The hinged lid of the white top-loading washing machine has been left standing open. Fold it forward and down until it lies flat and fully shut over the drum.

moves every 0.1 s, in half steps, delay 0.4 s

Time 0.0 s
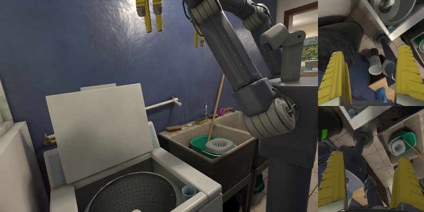C512 R557476458500600500503500600110e634447482 L502476350500600500502500600110e549451414

hold
R495504505499496504500
R486512515497490509495
R479520528496486513500
R470526536493482519495
R463530543492478524500
R458536550493476528495
R453540555493476530500
R449540558493478532495
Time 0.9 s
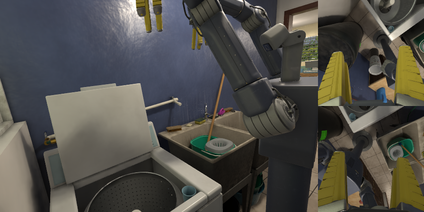C512 R554479461493600498495502600103e635448487 L502476350500600500503500600110e549451414

R448542560491482532500
R446544562492484534494
R443548565492486534500
R440548563490488534495
R438548564490490534500
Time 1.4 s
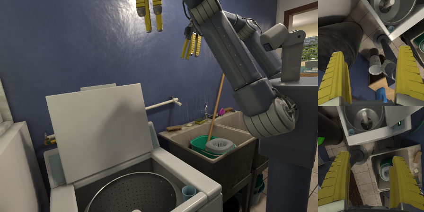C512 R542489475470595488474504596091e637455509 L502476350500600500503500600110e549451414

R436548564488492535494
R434548563486494533500
R430550563486496533495
R427550560484496533500
R427550558481498532494
